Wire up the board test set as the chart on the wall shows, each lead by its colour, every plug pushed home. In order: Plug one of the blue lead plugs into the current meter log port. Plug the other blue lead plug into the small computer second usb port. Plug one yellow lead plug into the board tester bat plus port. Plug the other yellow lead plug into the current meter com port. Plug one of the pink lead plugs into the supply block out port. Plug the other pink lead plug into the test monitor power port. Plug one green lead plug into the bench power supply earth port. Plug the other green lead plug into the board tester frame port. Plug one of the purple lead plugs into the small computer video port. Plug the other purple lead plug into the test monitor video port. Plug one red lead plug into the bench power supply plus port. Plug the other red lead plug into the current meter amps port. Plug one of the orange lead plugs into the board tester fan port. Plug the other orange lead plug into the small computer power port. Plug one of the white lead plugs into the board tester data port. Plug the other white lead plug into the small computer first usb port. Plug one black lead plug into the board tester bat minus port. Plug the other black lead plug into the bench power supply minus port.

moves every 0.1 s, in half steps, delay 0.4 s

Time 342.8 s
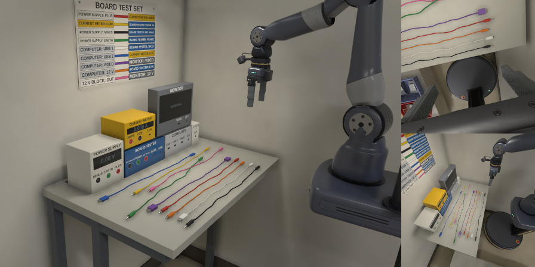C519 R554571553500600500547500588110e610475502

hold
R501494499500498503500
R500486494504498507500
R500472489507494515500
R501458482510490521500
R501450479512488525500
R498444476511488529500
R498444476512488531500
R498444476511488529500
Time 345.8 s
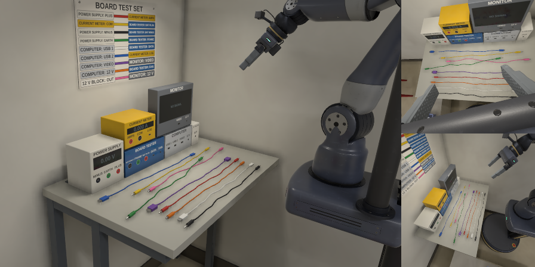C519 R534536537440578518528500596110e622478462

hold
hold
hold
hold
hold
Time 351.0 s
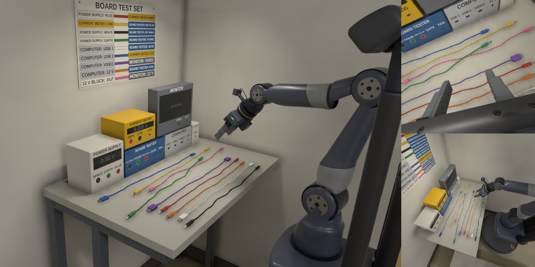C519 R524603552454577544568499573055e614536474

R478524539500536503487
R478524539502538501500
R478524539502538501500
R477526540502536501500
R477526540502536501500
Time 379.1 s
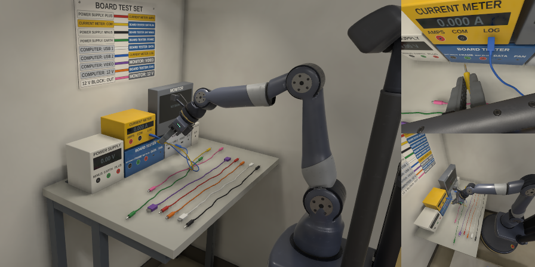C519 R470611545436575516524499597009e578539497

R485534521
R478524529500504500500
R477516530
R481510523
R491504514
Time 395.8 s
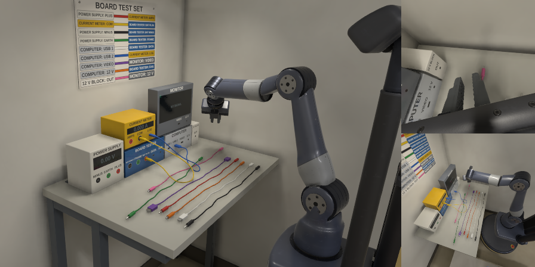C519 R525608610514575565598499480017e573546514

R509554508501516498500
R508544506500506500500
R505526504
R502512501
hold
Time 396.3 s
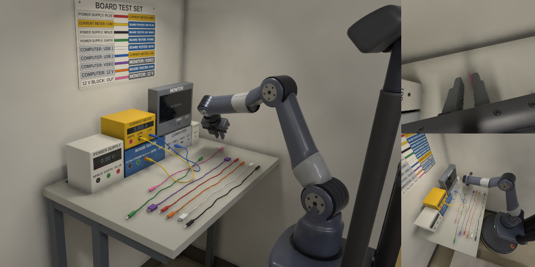C519 R531629617533574559587499452017e564555525

R501498498
hold
R504506501
R508520506499502502500
R508528509
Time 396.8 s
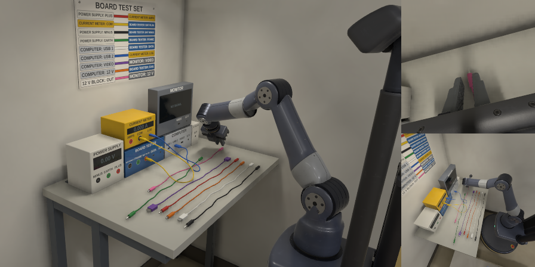C519 R531634617533574558587500451017e563556526

R505528504
R503522500
R501510498
hold
hold
R500498500500500500483
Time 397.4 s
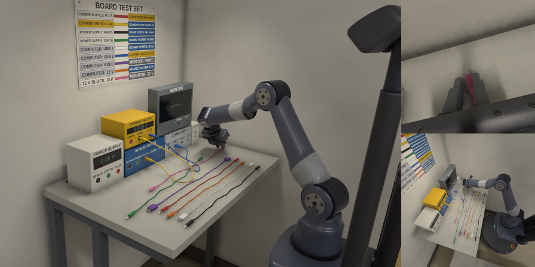C519 R532640619534575557586500450017e562558528

hold
hold
hold
hold
hold
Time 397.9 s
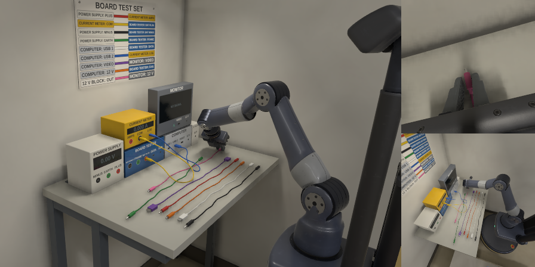C519 R532641619534575557587500450011e562558529

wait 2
R501480498
R501462498500498500500
R500460500500486500500
R499470502500474500500
R497474503500464500500
R496476502500462500500
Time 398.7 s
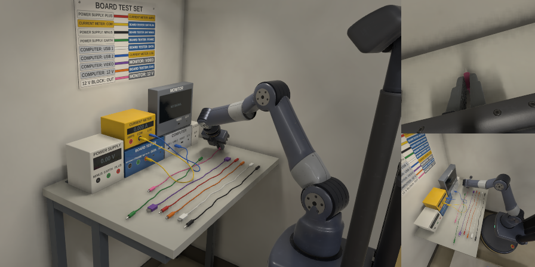C519 R532638619534575558587500450009e562558528

R496478502500462500500
R496478502500462500500
R494478501502462501500
R494478501502462501500
R492482501500460500500
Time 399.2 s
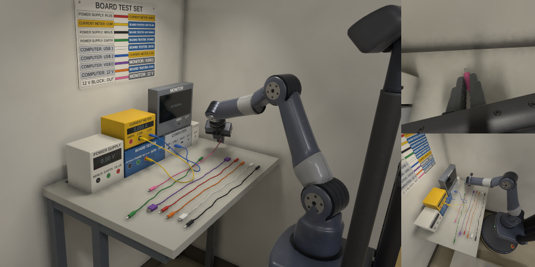C519 R531630620514574565598499480009e570550522

R490484502500460500500
R486486504500462500500
R483488504500462500500
R481492505502462501500
R479496506502462501500
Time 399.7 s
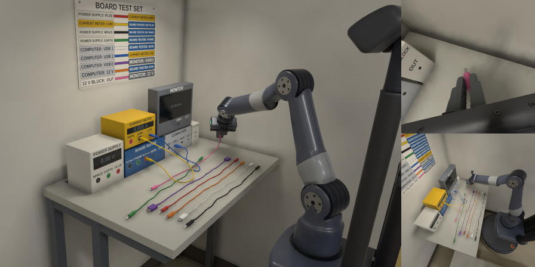C519 R529625620490574566599499516009e578546518

R478500508500460500500
R476500506500460500500
R478502505500460500500
R481508505502460501500
R483512504502460501500
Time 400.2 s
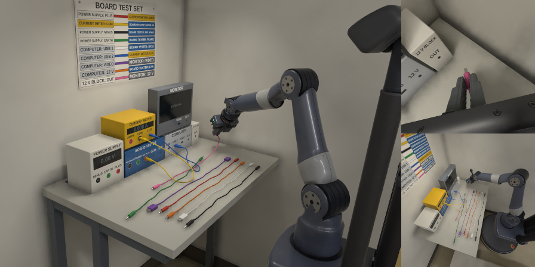C519 R523624622467574558587499550009e581546521

R486516504502462501500
R485514506500466500500
R482514509500474500500
R476516514500486500500
R471516520
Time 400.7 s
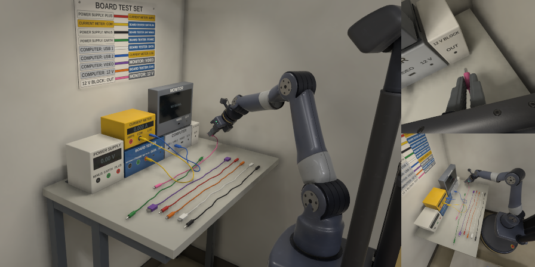C519 R518627623448574543563499577009e581549528

R469514518
R474510515
R485506508
hold
R501498498
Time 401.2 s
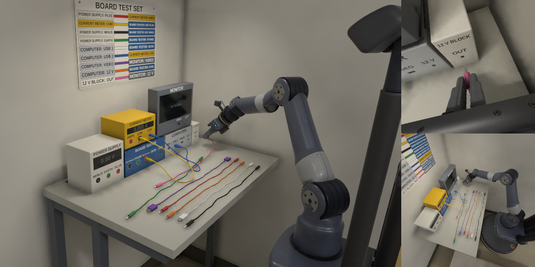C519 R512631627443574536553500585009e578555535

hold
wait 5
R492498504501498498500
R484500507
R480500509
R478496510502500501500
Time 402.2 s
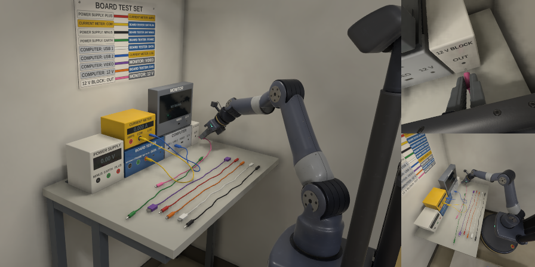C519 R509632629443574536553500585009e576557537

R480496512
R480496512502500504500
R485496508
R486496507
R495496503503500503500
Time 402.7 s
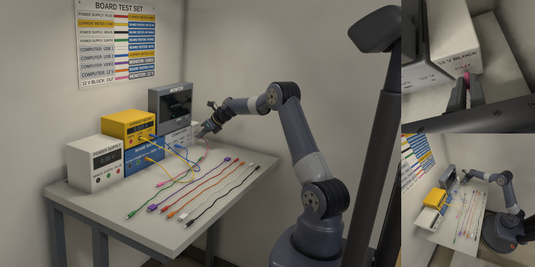C519 R505633631444574536553499585009e574560539

R501498498
R503498497502500501500
hold
hold
R501498498500500500510
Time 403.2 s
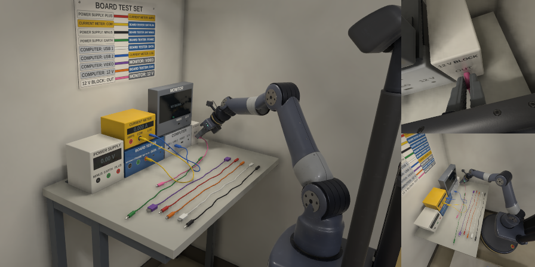C519 R505633631444574536553499585009e573560539

R501498498500500500508
hold
hold
R504496495
R515488489
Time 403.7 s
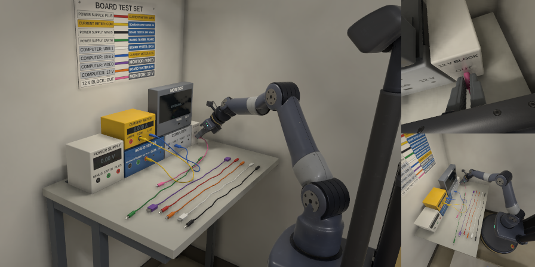C519 R505633631444574536553499585014e573560539

R528476482
R548458467500494500500
R561440455500490500500
R564430449500482500500
R556424442500472500500
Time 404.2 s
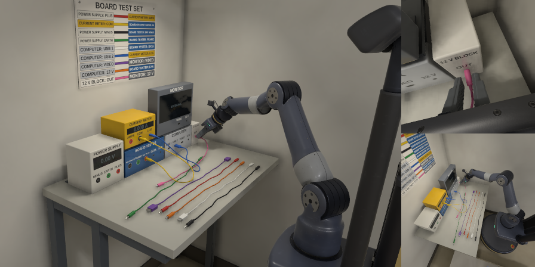C519 R508630629444574536553499585017e575557537

R547424435500468500500
R536428426500466500500
R511440415498462499500
R486458405498460499500
R460478401498464499500
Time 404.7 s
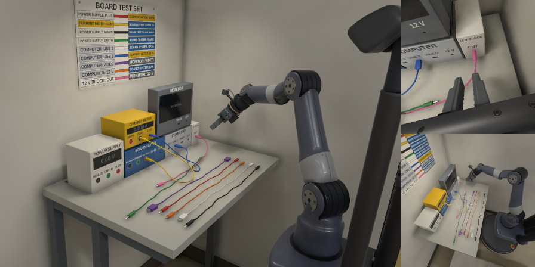C519 R522614617438574527538498592017e585548526

R445488400500464500500
R437498401500466500500
R436500405499468502500
R436500405499468502500
R437500403500468500500
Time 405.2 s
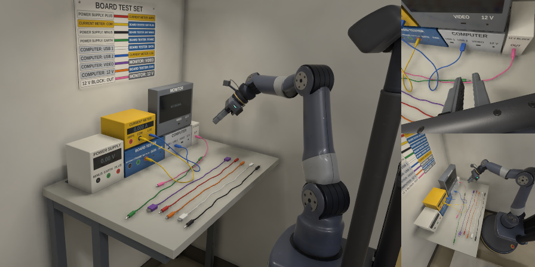C519 R517602590434575503502498600017e589541513

R437498403498468499500
R436498405498468499500
R438500406499468502500
R439500408499468502500
R441504409500468500500
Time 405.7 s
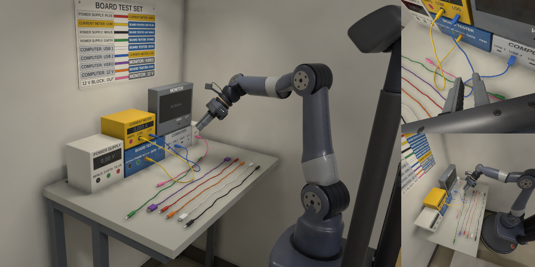C519 R499602564436575483473499596017e585540507

R441514409500466500500
R448536415499464502500
R456560427499464502500
R471582447500466500500
R484594463500468500500
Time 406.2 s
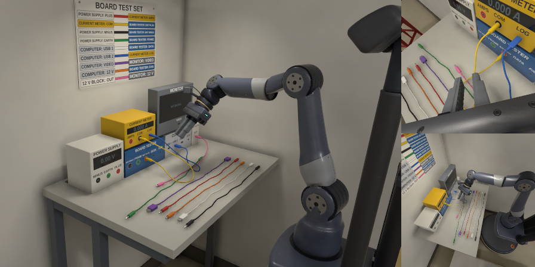C519 R482604539444575465445499584017e577541506

R492590475499474502500
R496574483499480502500
R496556489500488500500
R497538495
R500518497
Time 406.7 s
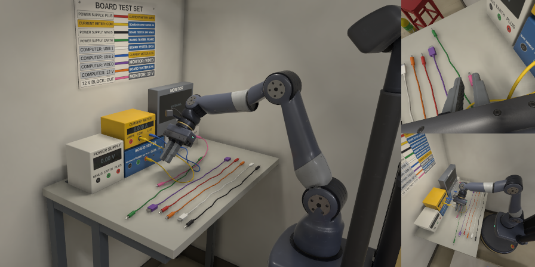C519 R475623526456575450424499565017e565547509

hold
hold
hold
R497512495500502500500
R495526491501504498500
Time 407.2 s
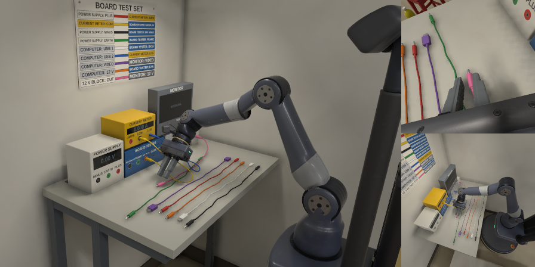C519 R473635524460575447419499559017e558552513

R496530492501504498500
R500524497
R500514500
hold
hold
R503500500500500500483
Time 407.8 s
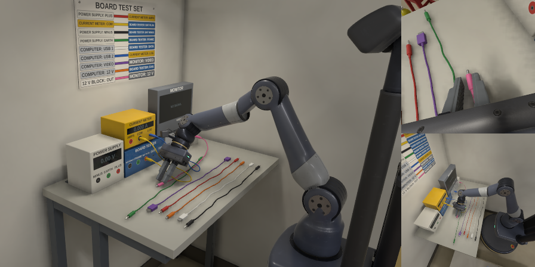C519 R472640523459575448421499561017e556553513

hold
hold
hold
hold
hold
